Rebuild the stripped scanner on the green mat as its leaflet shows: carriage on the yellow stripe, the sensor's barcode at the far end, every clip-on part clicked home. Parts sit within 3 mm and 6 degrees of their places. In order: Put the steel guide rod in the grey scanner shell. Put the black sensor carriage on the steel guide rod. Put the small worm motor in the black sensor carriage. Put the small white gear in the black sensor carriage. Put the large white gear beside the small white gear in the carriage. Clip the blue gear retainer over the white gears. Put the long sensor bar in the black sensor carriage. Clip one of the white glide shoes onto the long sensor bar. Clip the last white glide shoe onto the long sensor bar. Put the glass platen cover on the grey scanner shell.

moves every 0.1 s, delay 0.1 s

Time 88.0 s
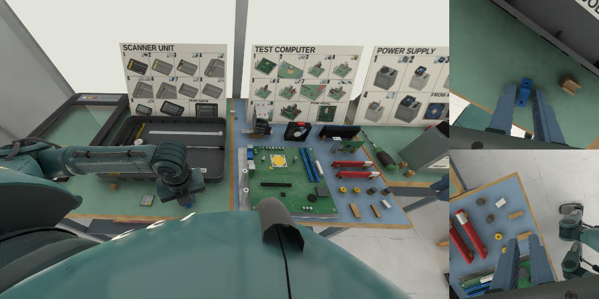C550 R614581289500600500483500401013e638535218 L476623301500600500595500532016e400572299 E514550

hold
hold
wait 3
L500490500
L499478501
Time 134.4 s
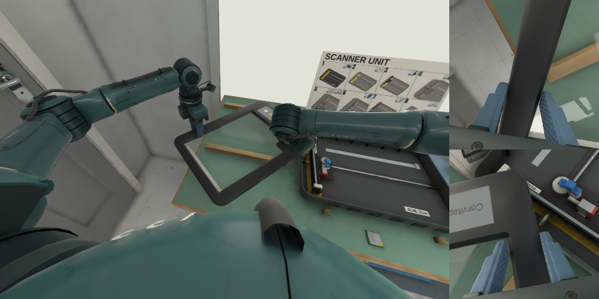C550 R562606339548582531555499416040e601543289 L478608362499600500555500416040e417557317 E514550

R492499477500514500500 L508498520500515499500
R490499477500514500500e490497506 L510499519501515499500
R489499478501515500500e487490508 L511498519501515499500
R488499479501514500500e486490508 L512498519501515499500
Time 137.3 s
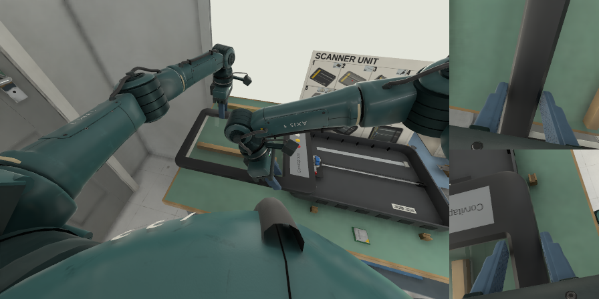C550 R542606311556582486476500403040e577531298 L502608388499600499476499403040e461549325 E514550

B501470499
B501468499
B500466499
B500464499
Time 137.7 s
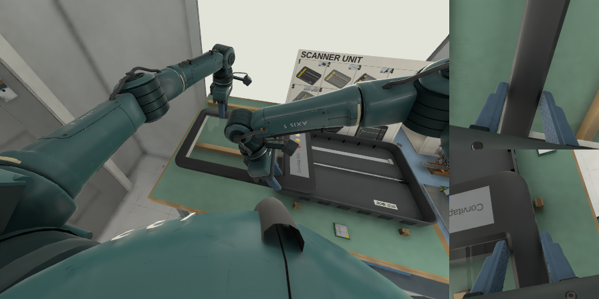C550 R542606311555582486476500403040e577531298 L501608388499600499476499403040e461549325 E514550

B500462499
B500461499
B500461499
B500460499
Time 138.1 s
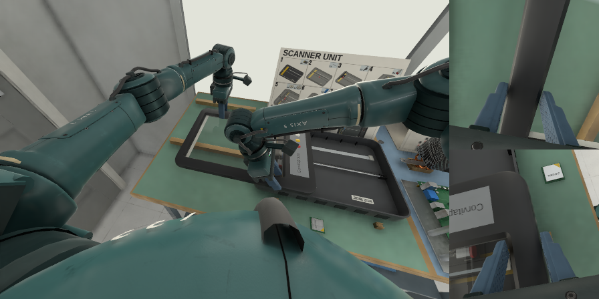C550 R542606311555582486476500403040e577531298 L501608388499600499476499403040e461549325 E514550

B501459499
B501459498
B500460498
R499498500500499499500 B500461499
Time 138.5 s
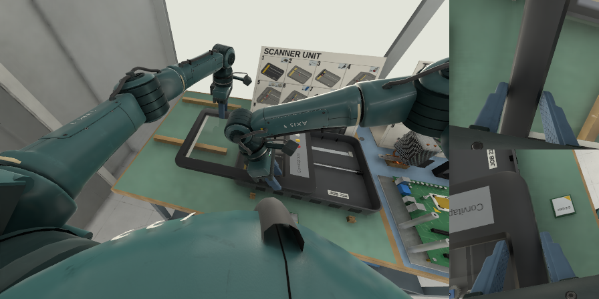C550 R542606311555582486476500403040e577531298 L501608388499600499476499403040e461549325 E514550

B500462499
B500463499
B500464499
B500466499
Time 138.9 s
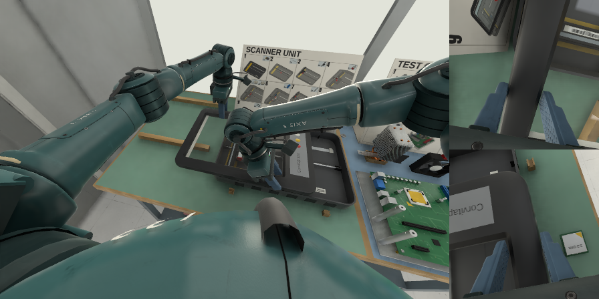C550 R542606311556582486476500403040e577531298 L501608388500600499476499403040e460549325 E514550

B501468499
R499499500 B501471499
B500473500
B500476499
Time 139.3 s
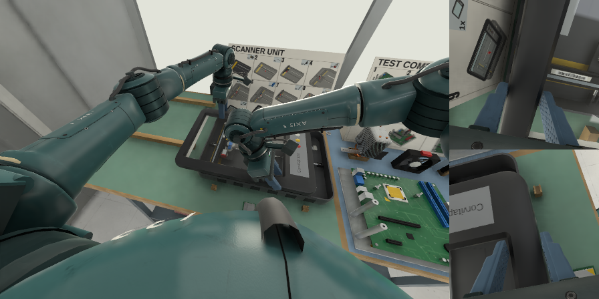C550 R542606311556582486476500403040e577531298 L501608388500600499476499403040e461549325 E514550

B500479499
B500482499
B500485500
B500489500
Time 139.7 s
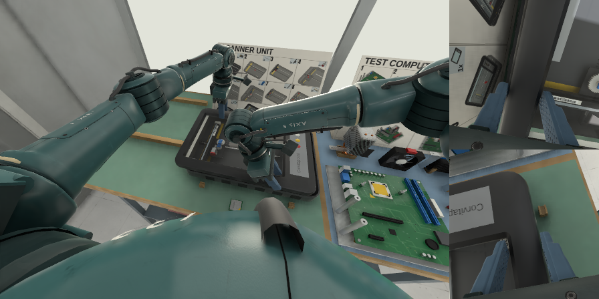C550 R542606311556582486476500403040e577531298 L501608388499600499476499403040e460549325 E514550

B500493500
B500496500
hold
hold
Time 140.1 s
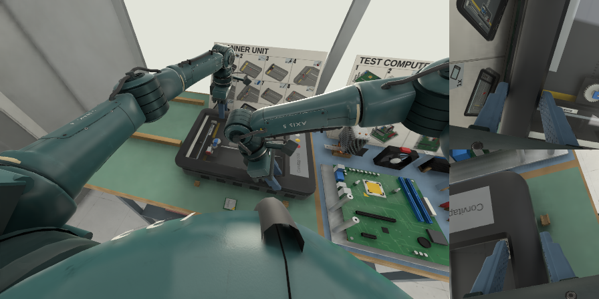C550 R542606311556582486476500403040e577531298 L501608388499600499476499403040e461549325 E514550

hold
R501501501 L501499501
R503503503 L503500503
R504504504500500500500 L505501504
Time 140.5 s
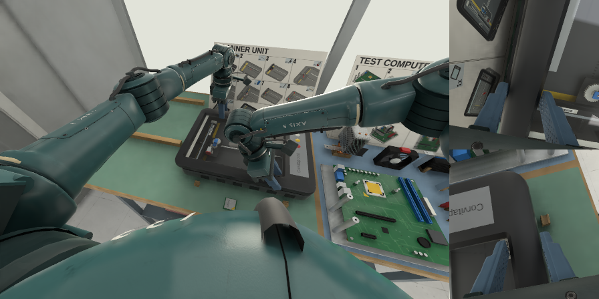C550 R542607311556582486476500403040e577531298 L501608388499600499476499403040e461549325 E514550

R503503503 L505501504
R501501502
R500500501 L501499501500500499500
hold
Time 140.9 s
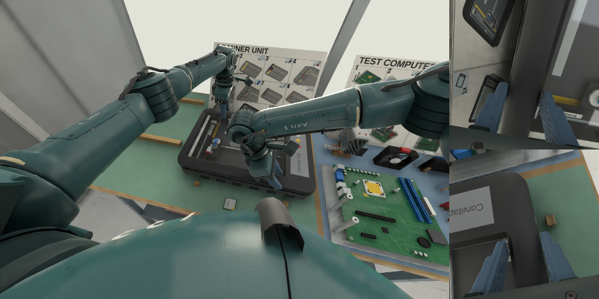C550 R543608312555582487476500403040e577532298 L503609390499600500476499403040e466549324 E514550

hold
R500500499 L501500499
R499501499 L500502499
R499503499 L500503500
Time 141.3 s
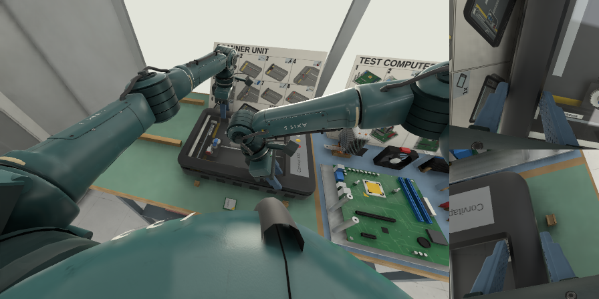C550 R543609312555582487476501403040e577532298 L503609390499600500475499403040e467549324 E514550

R500503500 L500503500
R500504500 L501503500
R500503500 L500503500
hold
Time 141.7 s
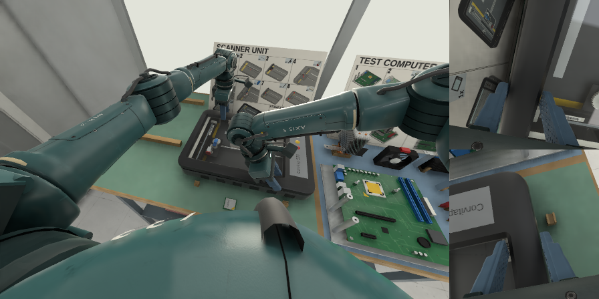C550 R543610312556582487476500403040e577533298 L503611390499600500476499403040e468550324 E514550

R500500500 L500500500
R500500500499500500500
hold
hold
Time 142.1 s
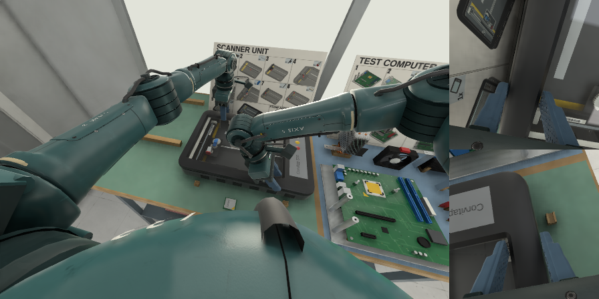C550 R543611312556582487476501403040e577534299 L503612390499600500475500403040e468550324 E514550

R500502500 L500502500
R500504500 L500504500
R499505500 L499505500
R499506500 L499505500
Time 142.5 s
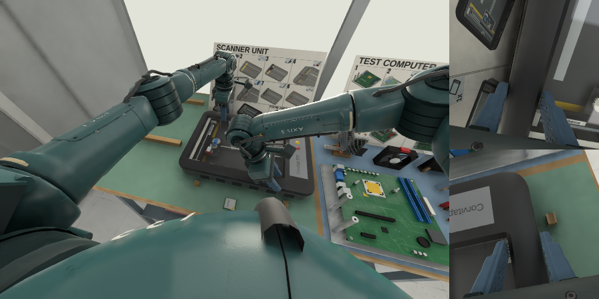C550 R543611313556581486476501403040e576534299 L503613390500600500475500403040e469550324 E514550

hold
hold
R499506500
hold
R499505500
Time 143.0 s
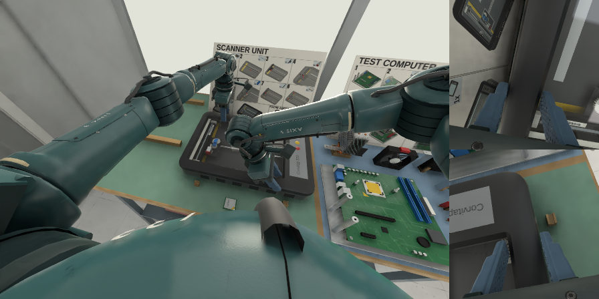C550 R543611313557581486476500403040e576534299 L503613390500600499476499403040e469550324 E514550

R499501500 L500498501
R499496500 L499495501
R499495500 L499494500
hold
hold
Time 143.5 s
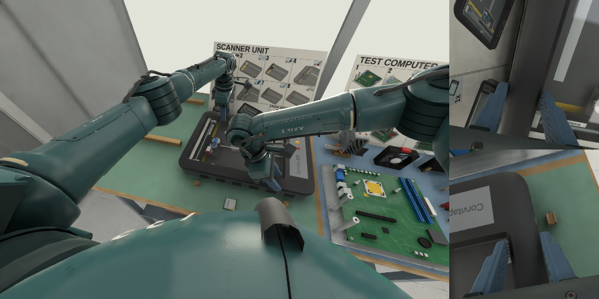C550 R543611312556582486476500403040e577534298 L503613389500600499476499403040e467550323 E514550

hold
hold
R499499500 L501499501
R500502500500501500516 L501501500500501500516
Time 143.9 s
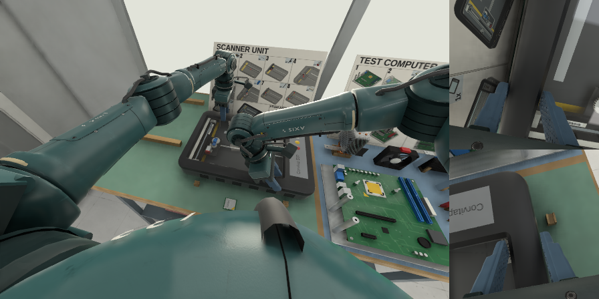C550 R543611312556582486476500403040e577533298 L503612389499600499476499403040e467550324 E514550

L501501500
hold
hold
L499501500
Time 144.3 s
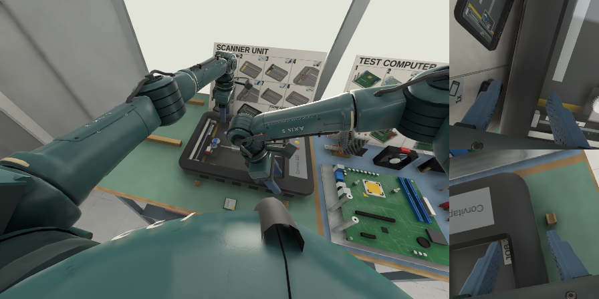C550 R543611312556582486475500403056e577534299 L503613390500600499475499403056e470550323 E514550

hold
hold
R500491500 L500490500
R500481500 L499478499
R504472499 L495467495
